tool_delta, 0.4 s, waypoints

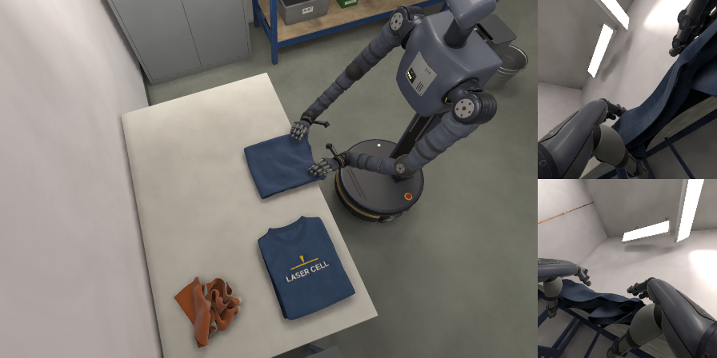R 96 1321 824, -37 21 -91, -8 -98 -19, 96, tips 15 -12 123, 21 102 125, 4 106 125, -13 106 122, -28 105 102. L 148 1324 658, -79 21 -57, 17 98 12, 96, tips 15 12 123, 21 -102 125, 4 -106 126, -13 -106 122, -28 -103 103. Base. Camera 2113, -3 90 43, 100 4 0

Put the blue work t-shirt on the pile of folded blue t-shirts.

R499500497490498500499t500502500i500502500m500499500r500499500l500499501 L504499499514507501499t501499501i500497500m500502500r500502500l500499500
